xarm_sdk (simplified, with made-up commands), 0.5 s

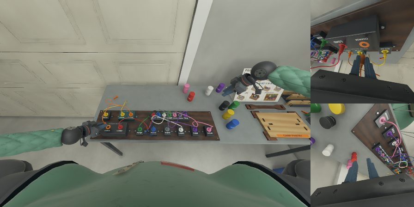R 584 -448 302, 17 30 -94, -86 51 0, 27. L 438 354 136, 61 -36 -71, 51 86 0, 13. Base. Head 0 54. Camera 131 0 815, 58 0 -81, 0 -100 0
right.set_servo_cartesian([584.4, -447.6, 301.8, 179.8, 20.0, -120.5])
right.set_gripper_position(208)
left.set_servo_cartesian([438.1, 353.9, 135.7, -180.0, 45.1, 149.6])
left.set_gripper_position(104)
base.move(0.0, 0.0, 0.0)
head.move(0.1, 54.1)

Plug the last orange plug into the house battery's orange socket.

left.set_servo_cartesian([438.9, 352.5, 135.1, -180.0, 45.1, 149.6])
left.set_gripper_position(0)
head.move(0.0, 54.0)
